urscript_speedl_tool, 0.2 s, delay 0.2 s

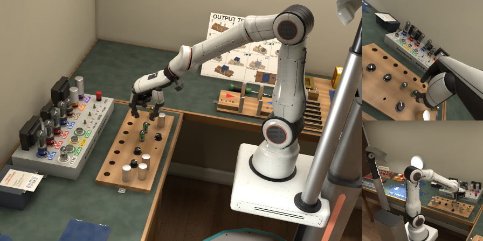R -47 1046 1480, -4 100 0, -99 -4 11, 20, tips 21 37 176, 22 96 178, 9 62 106, -14 57 94, -30 56 84. Base. Camera 1152, 5 58 81, 100 -9 0

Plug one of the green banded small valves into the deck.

speedl(in_tool([0.002, -0.002, 0.000, 0.00, 0.00, 0.00]), a=5)
rq_move(217)
set_thumb([0.000, 0.000, 0.000])
set_index([0.000, 0.000, 0.000])
set_middle([0.000, 0.000, 0.000])
set_ring([0.000, 0.000, 0.000])
set_little([0.000, 0.000, 0.000])
set_base([0.000, 0.000, 0.00])
